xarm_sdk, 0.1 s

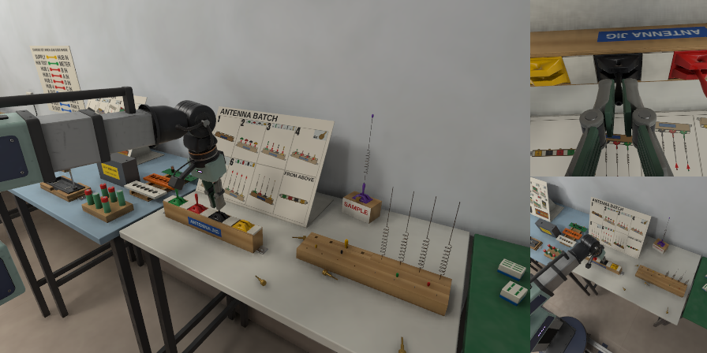R 174 626 100, 0 20 -98, -100 0 0, 7. Base. Camera 665 128 476, -52 75 -41, 83 56 -2
arm.set_servo_cartesian([174.0, 625.6, 99.6, 179.7, 11.7, -90.2])
arm.set_gripper_position(58)
base.move(0.0, 0.0, 0.0)

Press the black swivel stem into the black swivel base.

arm.set_servo_cartesian([174.0, 625.6, 91.0, 179.8, 11.6, -90.2])
arm.set_gripper_position(0)
base.move(-0.2, 0.0, 0.0)
